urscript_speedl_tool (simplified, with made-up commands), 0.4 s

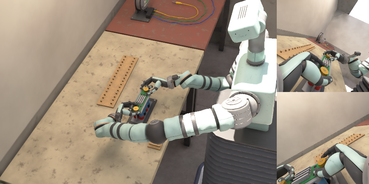R -29 1325 1306, -77 26 -59, -61 -1 79, 22, tips 13 15 105, 13 63 105, 5 37 62. L -67 1325 1190, 93 26 26, 26 0 -96, 22, tips 13 -16 104, 13 -63 105, 6 -37 62. Base. Camera 1422, -3 71 70, 100 5 0

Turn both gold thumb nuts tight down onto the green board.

right: speedl(in_tool([-0.001, -0.007, -0.004, 0.99, 0.01, -0.28]), a=5)
right: rq_move(184)
right: set_thumb([0.000, 0.000, 0.000])
right: set_index([0.000, 0.000, 0.000])
right: set_middle([0.000, 0.000, 0.000])
left: speedl(in_tool([-0.001, 0.000, -0.007, 0.76, 0.00, -0.21]), a=5)
left: rq_move(185)
left: set_thumb([0.000, 0.000, 0.000])
left: set_index([0.000, 0.000, 0.000])
left: set_middle([0.000, 0.000, 0.000])
set_base([0.000, 0.000, 0.000])
